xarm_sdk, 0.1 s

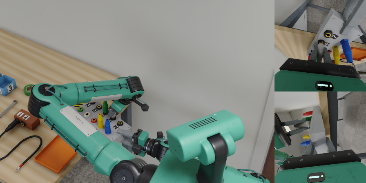R 417 474 22, 1 100 -1, 0 -1 -100, 40. L 476 540 80, 2 49 -87, -100 6 1, 21. Camera -701 -144 1438, 66 32 -68, 43 -90 0
right.set_servo_cartesian([416.8, 473.8, 22.2, -90.4, 0.1, -0.7])
right.set_gripper_position(308)
left.set_servo_cartesian([476.1, 539.9, 79.6, 179.4, 29.5, -93.5])
left.set_gripper_position(161)

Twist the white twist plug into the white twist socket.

right.set_servo_cartesian([416.3, 473.4, 23.8, -89.8, -0.2, -0.7])
right.set_gripper_position(229)
left.set_servo_cartesian([476.0, 539.5, 80.2, 179.7, 29.8, -93.4])
left.set_gripper_position(0)
